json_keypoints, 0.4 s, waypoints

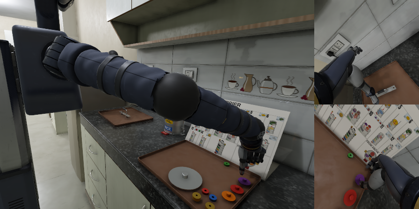R 582 -537 62, 1 -1 -100, 98 19 1, 31, tips 15 15 124, 15 78 126, 7 43 74, -10 40 66, -22 39 60. L 590 355 318, 17 0 -98, -98 3 -17, 96, tips 15 37 106, 21 -130 107, 4 -131 108, -13 -131 105, -30 -124 84. Base. Camera -26 -742 426, 61 76 -23, 78 -62 4
{"right": {"points": [580.0, -535.5, 182.0, 556.9, -541.7, 61.7, 606.5, -532.0, 62.3], "thumb": [14.8, 15.2, 124.2], "index": [14.7, 78.4, 125.6], "middle": [6.5, 43.2, 73.7], "ring": [-10.0, 40.1, 65.8], "little": [-21.6, 38.8, 59.6]}, "left": {"points": [568.9, 356.0, 436.0, 532.7, 356.9, 307.7, 646.9, 353.9, 327.9], "thumb": [15.2, 36.7, 106.3], "index": [20.7, -130.0, 106.7], "middle": [3.8, -130.7, 107.8], "ring": [-12.5, -130.9, 104.5], "little": [-30.5, -124.5, 84.1]}, "base": [0.0, 0.0, 0.000]}

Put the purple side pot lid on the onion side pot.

{"right": {"points": [574.1, -548.4, 172.4, 549.1, -551.3, 52.3, 599.3, -545.4, 52.4], "thumb": [15.0, 15.4, 124.3], "index": [14.6, 78.4, 125.5], "middle": [6.6, 43.3, 73.3], "ring": [-10.0, 40.2, 65.3], "little": [-21.0, 38.9, 59.0]}, "left": {"points": [569.1, 356.3, 435.7, 532.9, 357.3, 307.4, 647.1, 354.3, 327.6], "thumb": [14.7, 36.9, 105.6], "index": [20.6, -130.0, 106.6], "middle": [3.8, -130.8, 107.8], "ring": [-12.6, -131.1, 104.4], "little": [-30.2, -124.7, 83.6]}, "base": [-0.1, 0.0, 0.000]}
